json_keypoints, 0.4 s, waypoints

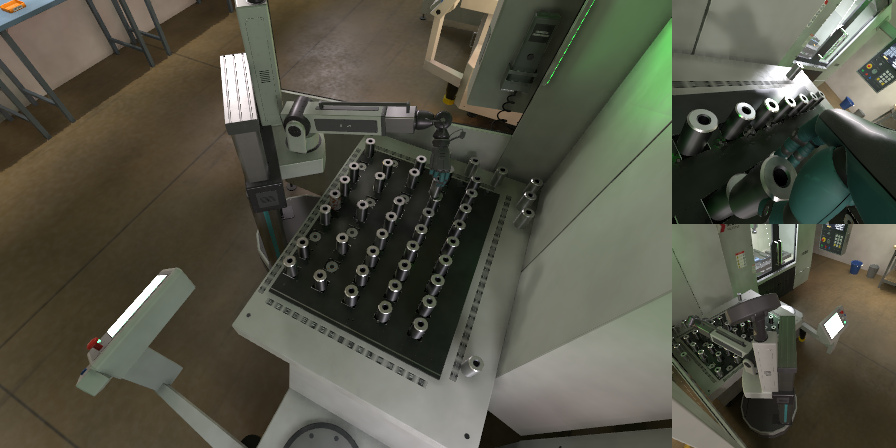R 541 -376 175, -1 -9 -100, -25 -96 9, 41, tips 15 16 122, 24 72 123, 6 71 123, -8 28 64, -17 31 56. Base. Camera -73 -1179 1216, 13 55 -83, 97 -23 0
{"arm": {"points": [542.7, -366.1, 294.4, 548.9, -347.1, 172.3, 533.6, -405.4, 177.4], "thumb": [15.1, 16.0, 122.4], "index": [23.9, 71.7, 123.0], "middle": [6.0, 71.3, 122.9], "ring": [-7.9, 28.4, 64.5], "little": [-16.9, 31.2, 56.1]}, "base": [0.0, 0.0, 0.000]}

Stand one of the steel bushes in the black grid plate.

{"arm": {"points": [473.3, -313.5, 282.0, 481.0, -300.9, 160.7, 455.9, -339.6, 163.9], "thumb": [18.3, 51.4, 110.4], "index": [22.2, 53.7, 118.9], "middle": [5.7, 55.2, 116.8], "ring": [-8.0, 28.4, 63.2], "little": [-16.5, 31.2, 56.7]}, "base": [0.0, 0.1, 0.000]}
